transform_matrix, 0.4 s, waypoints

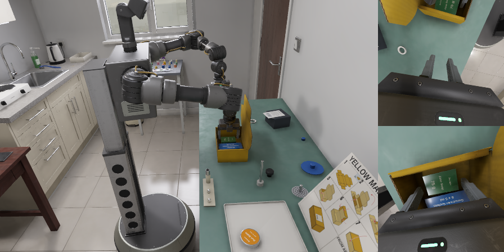R 520 -9 45, 4 21 -98, 98 -19 0, 94. L 524 156 198, 7 -10 -99, -98 18 -9, 30. Base. Camera 169 -1180 829, 9 86 -50, 99 -14 -7
right matrix: 0.187 0.982 0.039 0.520 0.959 -0.191 0.207 -0.009 0.211 -0.001 -0.977 0.045; gripper: 0.094
left matrix: -0.187 -0.980 0.069 0.524 -0.978 0.179 -0.103 0.156 0.089 -0.087 -0.992 0.198; gripper: 0.030
base: 0.000 0.000 0.000

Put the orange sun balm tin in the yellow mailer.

right matrix: 0.195 0.980 0.039 0.501 0.958 -0.199 0.206 -0.067 0.210 -0.002 -0.978 0.125
left matrix: -0.187 -0.980 0.069 0.524 -0.978 0.179 -0.103 0.155 0.088 -0.087 -0.992 0.198
